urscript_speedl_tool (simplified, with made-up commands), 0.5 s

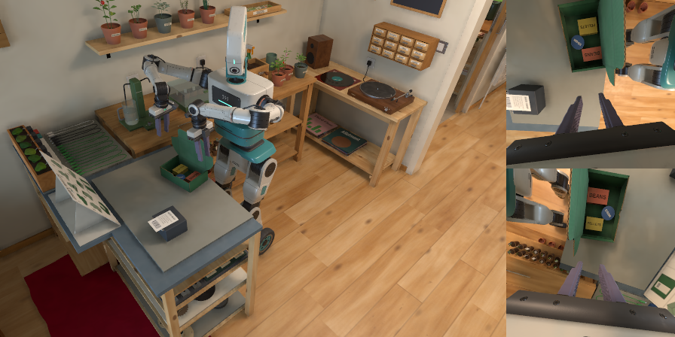R -427 1070 1586, -9 99 6, -59 -1 -80, 40. L -190 1069 1387, 8 99 -7, 59 0 81, 40. Base. Camera 1307, 3 63 77, 100 -5 0

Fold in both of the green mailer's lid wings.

right: speedl(in_tool([0.032, -0.088, 0.036, 0.03, 0.01, 0.08]), a=5)
right: rq_move(175)
left: speedl(in_tool([0.035, 0.119, 0.028, -0.01, 0.01, 0.00]), a=5)
left: rq_move(175)
set_base([0.000, 0.000, 0.000])
